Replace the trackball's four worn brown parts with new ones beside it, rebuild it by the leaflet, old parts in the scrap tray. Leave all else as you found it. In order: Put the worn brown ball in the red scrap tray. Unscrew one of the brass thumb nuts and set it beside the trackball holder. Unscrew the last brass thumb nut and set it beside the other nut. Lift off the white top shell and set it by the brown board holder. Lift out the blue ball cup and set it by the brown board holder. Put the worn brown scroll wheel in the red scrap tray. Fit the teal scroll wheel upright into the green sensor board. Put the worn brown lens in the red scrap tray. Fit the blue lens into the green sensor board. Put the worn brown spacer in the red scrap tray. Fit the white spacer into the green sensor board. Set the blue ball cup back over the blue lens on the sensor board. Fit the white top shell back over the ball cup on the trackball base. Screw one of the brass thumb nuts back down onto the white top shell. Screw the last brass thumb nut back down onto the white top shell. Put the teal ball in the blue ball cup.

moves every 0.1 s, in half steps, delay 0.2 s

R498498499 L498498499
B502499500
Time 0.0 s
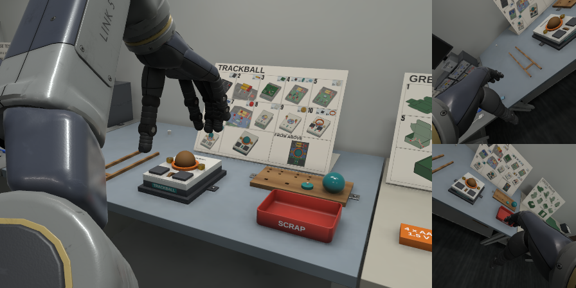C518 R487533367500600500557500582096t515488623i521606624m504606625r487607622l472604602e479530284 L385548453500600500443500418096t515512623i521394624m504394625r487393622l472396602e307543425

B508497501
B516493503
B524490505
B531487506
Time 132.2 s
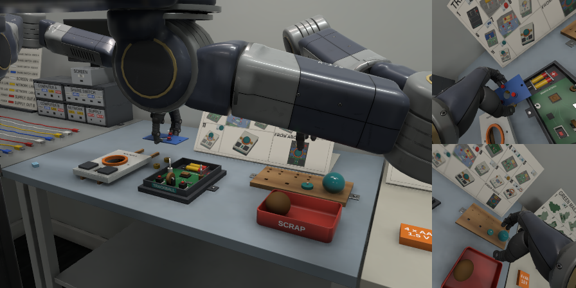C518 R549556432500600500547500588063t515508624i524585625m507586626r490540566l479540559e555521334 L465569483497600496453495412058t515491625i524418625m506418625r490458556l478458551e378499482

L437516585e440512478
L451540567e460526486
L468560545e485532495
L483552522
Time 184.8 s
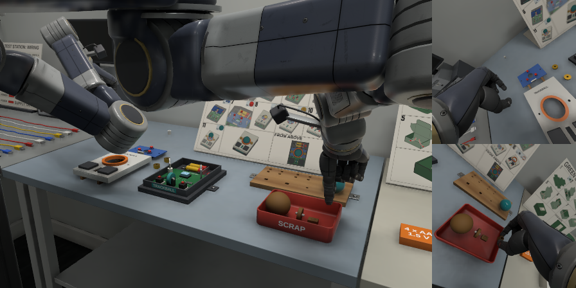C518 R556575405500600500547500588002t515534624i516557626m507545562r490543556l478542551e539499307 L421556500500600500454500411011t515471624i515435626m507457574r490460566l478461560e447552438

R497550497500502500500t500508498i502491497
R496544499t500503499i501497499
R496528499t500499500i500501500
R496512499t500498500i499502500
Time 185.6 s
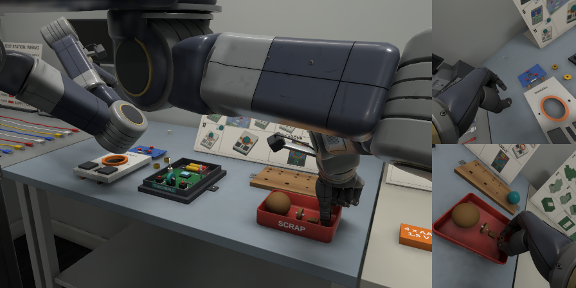C518 R555588405500600500548500588005t515532624i516559626m507545563r490543556l478542551e540511307 L421556500500600500454500411011t515471624i515435626m507457574r490460566l478461560e447552438

Rm500500506r500498507l501498506
Rm500500503r500500504l501499503
Rm500498505r500500504l500500502 L499498502
Rm500498504r500500502l500500502 L502490509504502499500
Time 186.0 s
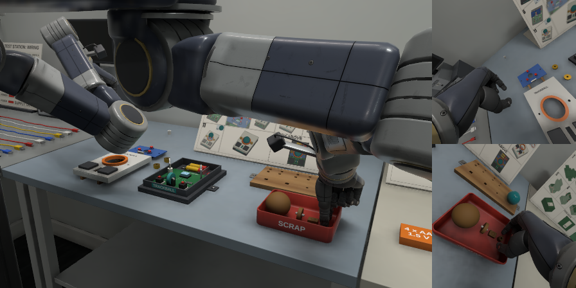C518 R555588405500600500548500588013t515527624i515566626m507544567r490541560l478540554e540511307 L421556500500600500454500411011t515471624i515435626m507457574r490460566l478461560e447552438

Rm500499504r500500502 L505482518509502498500e493500510
L510472530511502497500e489502516
Rr500500502l500500502 L516464538515504498500e488500519
Rm499501501r500499501 L522454546518504497500e487500523
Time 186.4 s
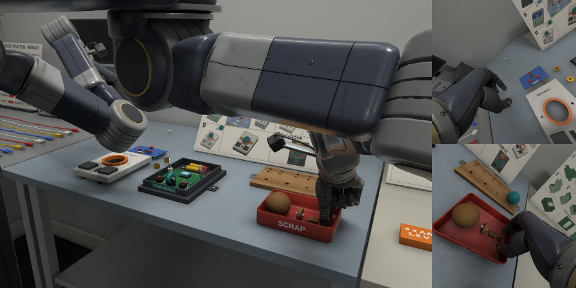C518 R555588405500600500548500588012t515528624i515566626m507542572r490541564l478540558e540511307 L422554503500600503453503412011t515471624i515435626m507457574r490460566l478461560e447551439

Rm499501501r500499501l501500501 L527446550520504498500e481500528
Rm500501501 L532438553521506498500e478498531
Rm500501501 L538432553524508497500e473498534
L545430553524510497500e468500538
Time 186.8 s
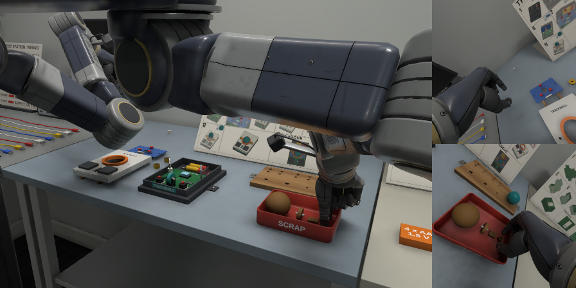C518 R555588405500600500548500588012t515528624i515566626m506543573r490540566l479539559e540511307 L428542514502599517450516415011t515471624i515435626m507457574r490460566l478461560e443551447

L550432550522510496500e465500540
L555438546520510496500e461498538
L561446541518512497500e457498539
L562456537515512498500e451498539
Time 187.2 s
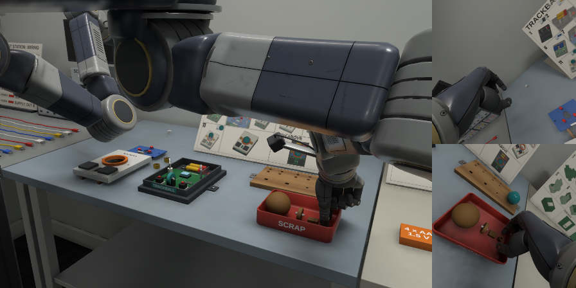C518 R555588405500600500548500588012t515528624i515566626m506544574r490540566l479539559e540511307 L439527527506594533445530422011t515471624i515435626m507457574r490460566l478461560e435550455

L561470533511512499500e447498538
L560488529504512499500e443496537
L555506527500510500500e442496535
L546524526496508501500e438494532
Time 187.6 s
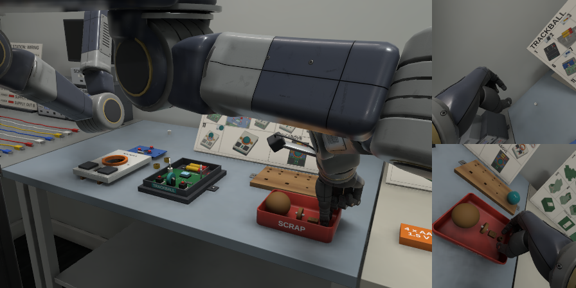C518 R555588405500600500548500588012t515528624i515566626m506544574r490540566l479539559e540511307 L452519534508591540439536430011t515471624i515435626m507457574r490460566l478461560e427549462

L538540526491506502500e437492529
L525556526487502502500e438492525
L513568527482498503500e437492521
L498576527480494502500e438492519
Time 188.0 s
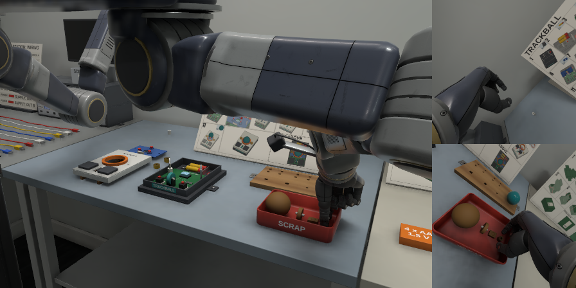C518 R555588405500600500548500588012t515528624i515566626m506544574r490540566l479539559e540511307 L463524540508593536434532432011t515471624i515435626m507457574r490460566l478461560e414547470

L486580525479492502500e442492514
L476582524479488500500e445492510
L468580522481486501500e448492507
R498500499 L461576520480486502500e453492505
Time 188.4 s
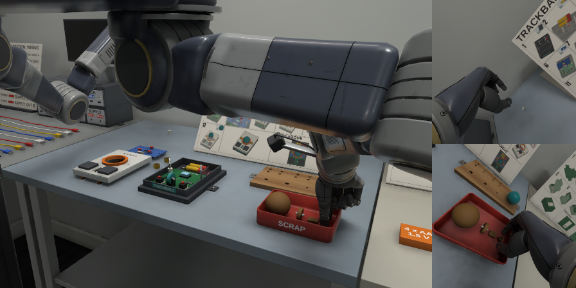C518 R555588405500600500548500588012t515528624i515566626m506544574r490540566l479539559e540511307 L463543546504598520437518425011t515471624i515435626m507457574r490460566l478461560e398545474

L459568517483486501500e459490504
L460560515485486500500e466492502
L461550511487486500500e472494502
L466538509491488502500e479494502
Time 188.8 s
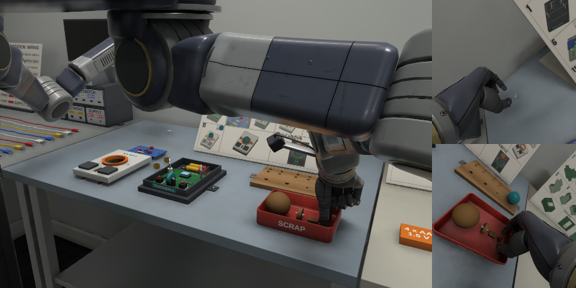C518 R555588405500600500548500588012t515528624i515566626m506544574r490540566l479539559e540511307 L455559550501600507446506416011t515471624i515435626m507457574r490460566l478461560e389543475

L475528505494492500500e485496500
L485516502496496499500e492498500
hold
L496500499
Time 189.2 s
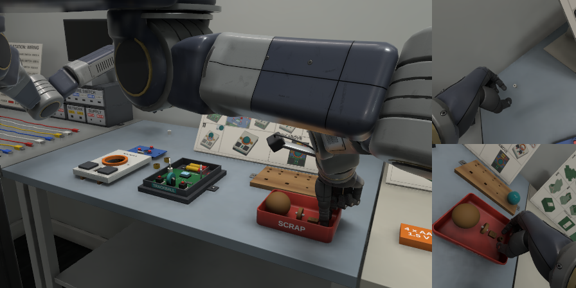C518 R555588405500600500548500588012t515528624i515566626m506544574r490540566l479539559e540511307 L449567552500600501452501412011t515471624i515435626m507457574r490460566l478461560e385542475

hold
hold
R499486498 L505502506t500502500i500498500
R499470498 L512508516
R500446500e501448502 L524516532
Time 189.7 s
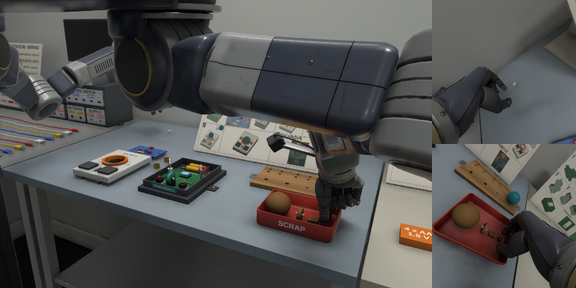C518 R555588405500600500548500588012t515528624i515566626m506544574r490540566l479539559e540511307 L448568552500600500452500412011t515471624i515435626m507457574r490460566l478461560e385543475

R500424500e497422503 L532524545500498500500t500501500
R496408501 L532534545
R489400503e482440497 L526542537
R467406513e490474497 L515536521502500501500
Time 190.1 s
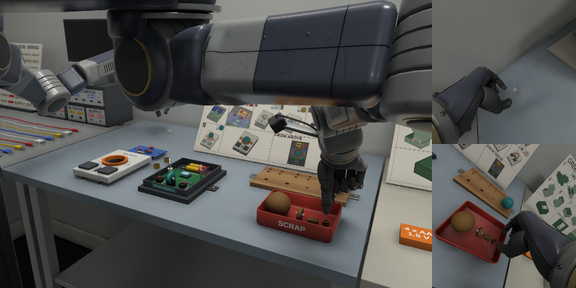C518 R555577405500600500548500588012t515528624i515566626m506544574r490540566l479539559e539501307 L453572559500600499453500412014t515473624i515433626m507456574r490460566l478461560e392539478

R447420522e507502506 L504522507
R433446528e524502526 L498512501
R431472529e535506536
R449494522e535518538
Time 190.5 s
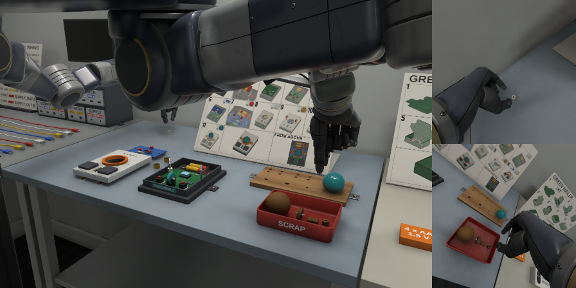C518 R549557408500600500548500588012t515528624i515566626m506544574r490540566l479539559e537493306 L457579564500600499453499412014t515473624i515433626m507456575r490460566l478461560e399536478

R471506512e525528526 L501500498
R488508505
hold
hold
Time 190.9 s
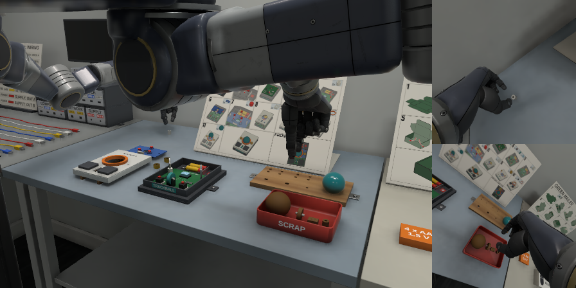C518 R538555413500600500548500588012t515528624i515566626m506544574r490540566l479539559e543497312 L458580564500600500453500412014t515473624i515433626m507456575r490460566l478461560e399537478

R499498498
hold
hold
hold
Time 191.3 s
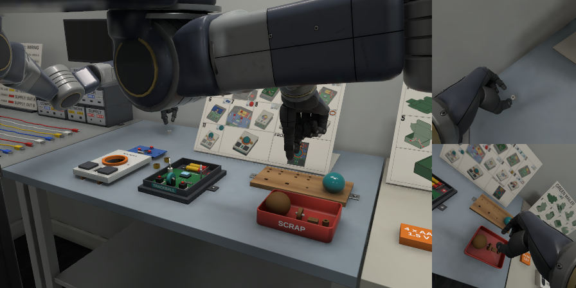C518 R538555413500600500548500588012t515528624i515566626m506544574r490540566l479539559e543497312 L458580564500600500453500412014t515473624i515433626m507456575r490460566l478461560e399537478

hold
R499500498
hold
R499500498
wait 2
L497508497
L495520496
L495532496
L497538497t500496500i500505500
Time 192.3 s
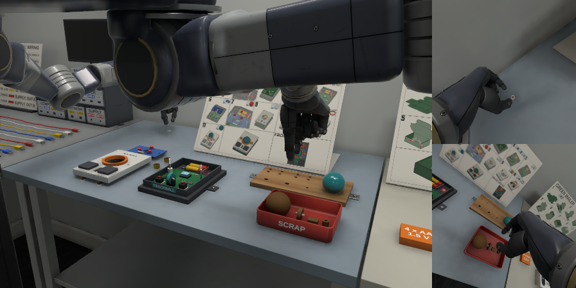C518 R538555413500600500548500588012t515528624i515566626m506544574r490540566l479539559e543497312 L457581564500600500453500412014t515473624i515433626m507456575r490460566l478461560e399537478

L499532496t500495500i500506500
L499520498i500506500
L499510498t500496500i501506500
Lt500496500i501506500
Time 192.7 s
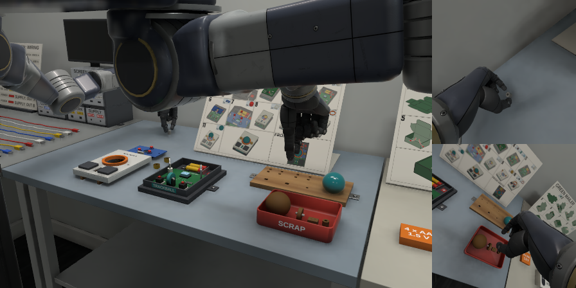C518 R538555413500600500548500588012t515528624i515566626m506544574r490540566l479539559e543497312 L457588564500600500453500412009t515471624i515436626m507456574r490460566l478461560e400540477

Li501506500
Lt499500500
Lt500496499i501505498m500500499
Lt501491497i501509496m500500497r500500497l501499498
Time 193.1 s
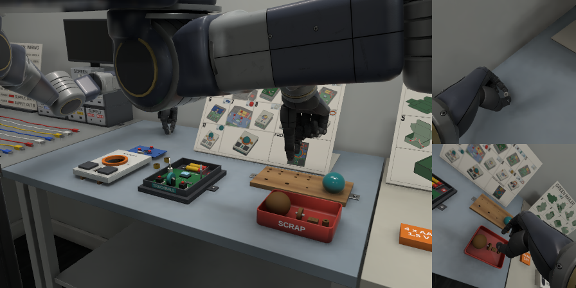C518 R538555413500600500548500588012t515528624i515566626m506544574r490540566l479539559e543497312 L457589564500600500453500412003t515467625i516442626m507456574r490460566l478461560e400540477

L496498499t502487496i502510496
L496488499m500500497r500500497l501499497
L499474498i502510497m500500497r500500497l501500497
L499454498t502491497i501509497m500500497r500500497
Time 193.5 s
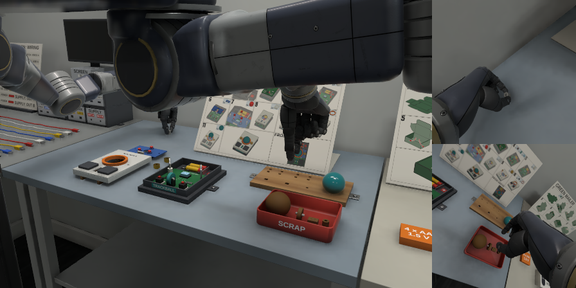C518 R538555413500600500548500588012t515528624i515566626m506544574r490540566l479539559e543497312 L457589564500600500453500412001t515466624i516444625m507456572r490460564l479461558e400540477

L497438495t501495499i500506498m500500497r500500497l500500498
L490420484t502496499i500505498m500500497r500499497l500500498e476480510
L483410468m500500497r500499498l500499498e460486507
L469426443t502494499
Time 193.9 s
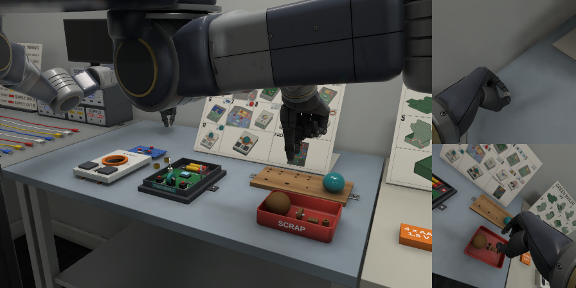C518 R538555413500600500548500588012t515528624i515566626m506544574r490540566l479539559e543497312 L457581563500600500453500412001t515466624i517443626m507456569r490460561l479460555e398538478

L459450421498502499500t501493498i501506498r500499499
L455476407t501491498i501507498m500499499l500499499
L459492400t501490497i501509497m500499498r500499499
L475500394t501490497i501510497r499499498l500499498e455548461
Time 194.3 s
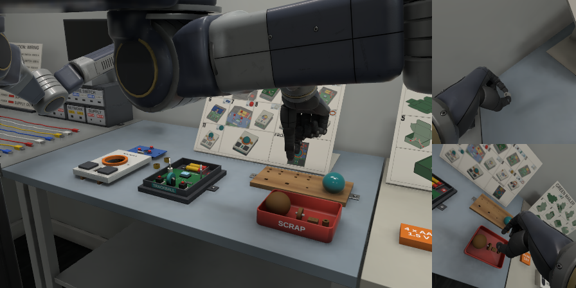C518 R538555413500600500548500588012t515528624i515566626m506544574r490540566l479539559e543497312 L451565552500600501453501412002t516467624i516443625m507456566r490459559l479460553e387540477

L497502393t502489497i502512496m500500498e471540466
L519502395i502511496r500499498e493532475
L539502399r500499499e509524484
L552502403e523518494
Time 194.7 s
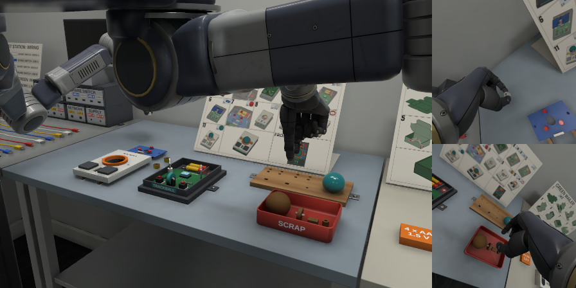C518 R538555413500600500548500588012t515528624i515566626m506544574r490540566l479539559e543497312 L446564531500600501453501412001t515466624i516444626m507455564r490458557l478458551e376551469

L558502405e532514499
L557500407e537508501
L557498407e543506503
L557500407e549504504
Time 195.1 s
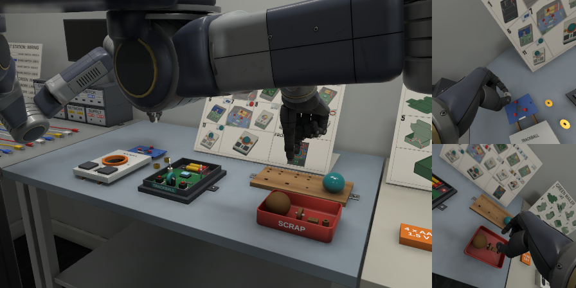C518 R538556413500600500548500588012t515528624i515566626m506544574r490540566l479539559e543497312 L456564509500600500453500412001t516466624i516444625m507455563r490457556l478458551e380556466

L557500408e555500506
L557498408e559498505
L557498408e566496503
L557500408e571494499
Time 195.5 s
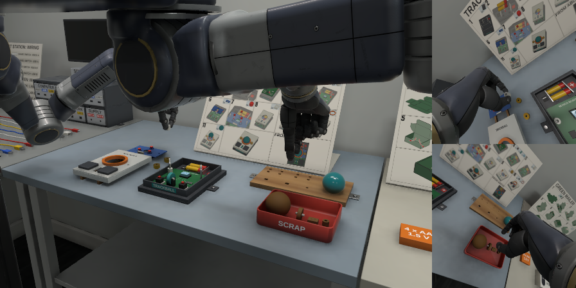C518 R538555413500600500548500588012t515528624i515566626m506544574r490540566l479539559e543497312 L468564489500600500453500412001t516466624i516444625m507455563r490457556l478458551e390557467

L557500408e575492495
L556498410e578490490
L553502414e575490485
L542522431
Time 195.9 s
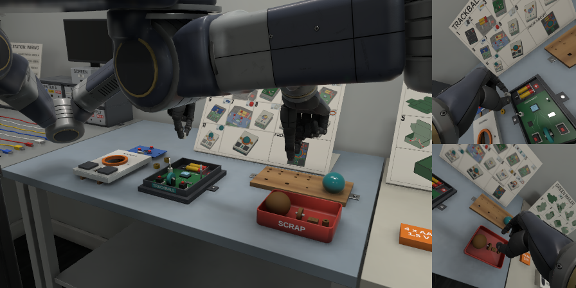C518 R538555413500600500548500588012t515528624i515566626m506544574r490540566l479539559e543497312 L483564467500600500452500412001t516466624i516444625m507455563r490457556l478458551e410555466

L526542454
L511542478t501490497i501508497
L500530494t501494498i501505499
L496516499t501495498i501504499m500500501r500500501l500501501
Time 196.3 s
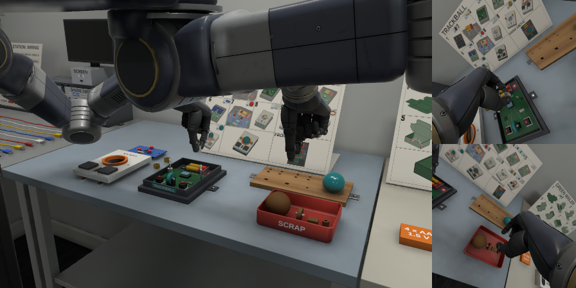C518 R539556413499600500548500588012t515528624i515566626m506544574r490540566l479539559e543497312 L490569454500600500453500412001t516466624i516444625m507455563r490457556l478458551e417556462

L498506499m500500502r500501502l501501502
Lm500500503r500501503
Lt501495499i500505498
hold
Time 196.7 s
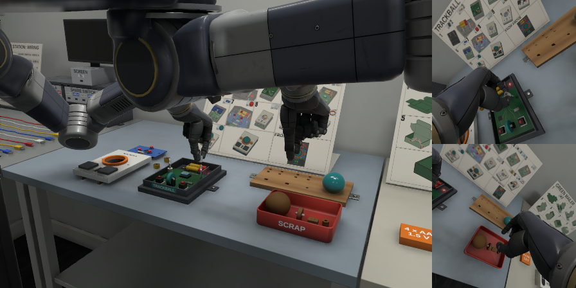C518 R538555413500600500548500588012t515528624i515566626m506544574r490540566l479539559e543497312 L491573453500600500452500412002t516466624i517443626m507455565r490458557l478459552e416558461

hold
hold
hold
L499506502500498500500
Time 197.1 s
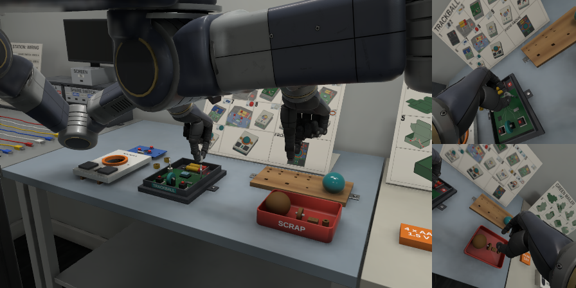C518 R538555413500600500548500588012t515528624i515566626m506544574r490540566l479539559e543497312 L491573453500600500452500412002t516466624i516443625m507455566r490458559l479459553e415558461

L499512502
L500514500
L498514499
L498520499
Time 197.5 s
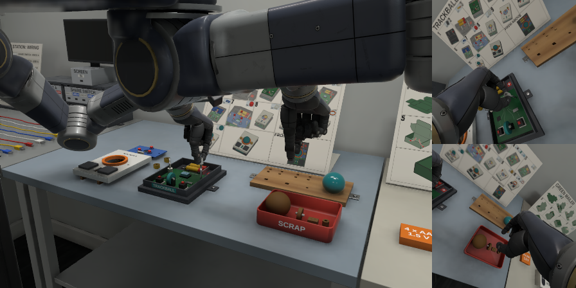C518 R538555413500600500548500588012t515528624i515566626m506544574r490540566l479539559e543497312 L491575454500600500453500412002t516466624i516443625m507455566r490458559l479459553e415559460

L498528501
L498532499e487510496
L496532499t500496499i500504499l500500501e487508496
L498526499t500499500i500501500l500500501
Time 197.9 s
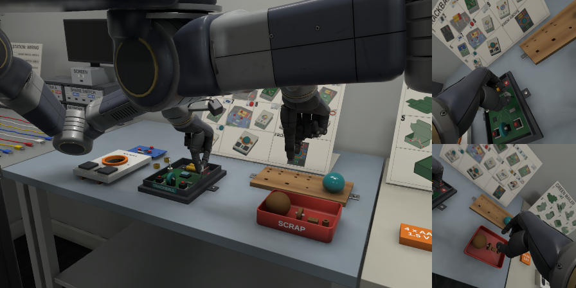C518 R538555413500600500548500588012t515528624i515566626m506544574r490540566l479539559e543497312 L491581454500600500453500412002t516466624i516443625m507455566r490458559l479459553e412561459

L498518499t500501500i500499500l500500499
L498508499t500502500i500498500l500500499
L496502499t500503500i499497500
Lt500504500i499495500
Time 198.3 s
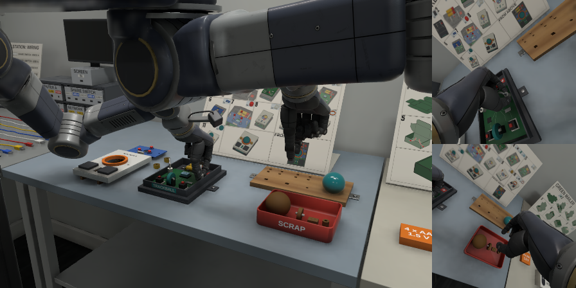C518 R538555413500600500548500588012t515528624i515566626m506544574r490540566l479539559e543497312 L491586454500600500453500412004t515467624i516442626m507455566r490458559l478459553e411563458

Lt500504500i499494500m500500502r500500502l501501502
Lt500502500m499499503r500500503l501501504
Lt500501500i500497500m499501506r500499504l500501503
L498498499r500500502l500500503
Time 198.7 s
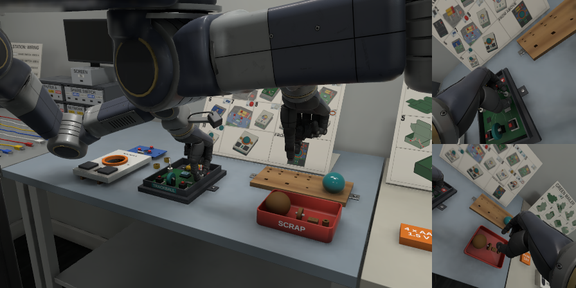C518 R538555413500600500548500588012t515528624i515566626m506544574r490540566l479539559e543497312 L491586454500600500453500412011t515472624i515436626m507455568r490458561l479460555e410563458

L498490499m500501504r500500502l500500502
L498482499
L498470499m500500502r500500502l500500502
L498460499m500500501r500501501
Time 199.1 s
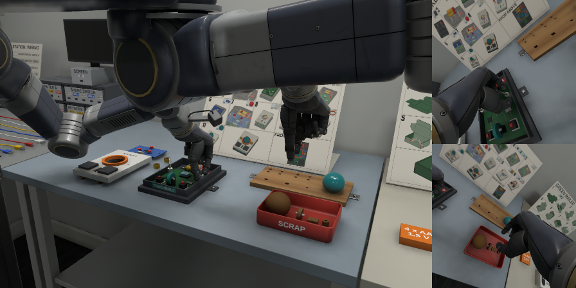C518 R538555413500600500548500588012t515528624i515566626m506544574r490540566l479539559e543497312 L491585454500600500453500412012t515472624i515434626m506456573r490458563l478461558e411563458

L498454499r500501501
L496456499r500501501
L496464499
L498476499
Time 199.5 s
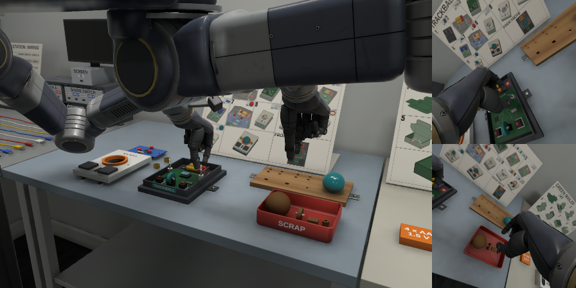C518 R538555413500600500548500588012t515528624i515566626m506544574r490540566l479539559e543497312 L491575454500600500453500412012t515472624i515434626m506456574r490459565l478461559e415559460

L498488499
L498496499
hold
hold
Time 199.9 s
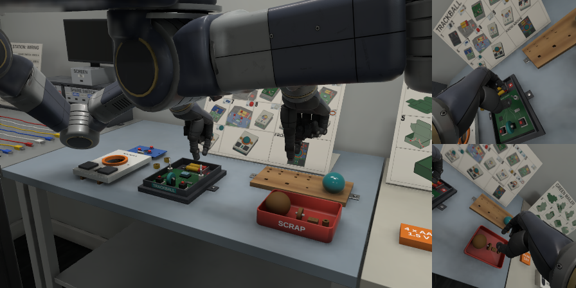C518 R538555413500600500548500588012t515528624i515566626m506544574r490540566l479539559e543497312 L491572454500600500453500412012t515472624i515434626m506456574r490459566l478460559e416558461

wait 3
L496498501
hold
hold
L498500499
hold
Le499482516
Le497458537
